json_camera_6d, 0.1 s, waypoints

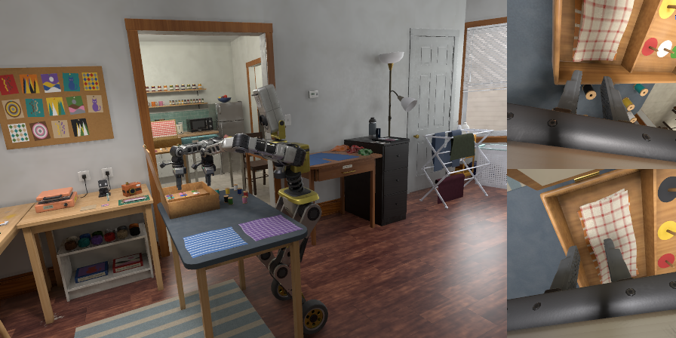R -433 103 1780, -1 96 27, -38 -25 89, 34. L -272 81 1833, -4 87 49, -38 -47 80, 27. Base. Camera 1416, -7 -97 -21
{"right": {"position": [-0.433, 0.103, 1.780], "rotation": [-0.925, 0.097, -0.367, -0.380, -0.252, 0.890], "gripper": 0.034}, "left": {"position": [-0.272, 0.081, 1.833], "rotation": [-0.925, 0.154, -0.347, -0.378, -0.470, 0.798], "gripper": 0.027}, "base": [0.000, 0.000, 0.000]}

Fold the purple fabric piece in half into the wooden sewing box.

{"right": {"position": [-0.419, 0.092, 1.771], "rotation": [-0.956, 0.106, -0.274, -0.292, -0.241, 0.926], "gripper": 0.034}, "left": {"position": [-0.252, 0.072, 1.811], "rotation": [-0.954, 0.140, -0.267, -0.301, -0.452, 0.840], "gripper": 0.027}, "base": [0.001, 0.000, -0.001]}
